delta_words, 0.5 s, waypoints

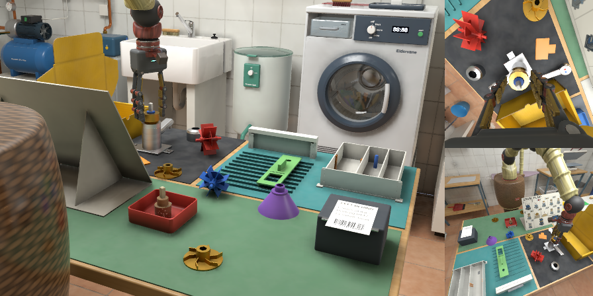R -198 375 1332, 0 100 2, -80 1 -60, 58. Base. Camera 491, 1 34 94, 100 -2 0

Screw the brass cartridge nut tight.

R right 0 tipnear 1 ccw 70 tipright 1 B500500500
